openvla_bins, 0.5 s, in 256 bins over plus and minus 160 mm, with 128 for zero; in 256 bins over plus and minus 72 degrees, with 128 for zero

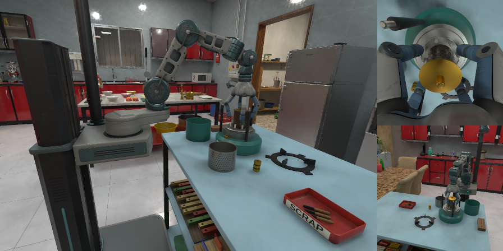R 258 -55 880, -2 96 29, 99 7 -15, 89, tips 0 -54 157, 54 0 158, 0 54 158, -54 0 158. Base. Camera 374, 2 -96 -29

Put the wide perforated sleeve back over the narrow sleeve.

128 106 121 128 128 128 147 128 128 128 128 128 128 128 128 128 129 128 128 128 128 128
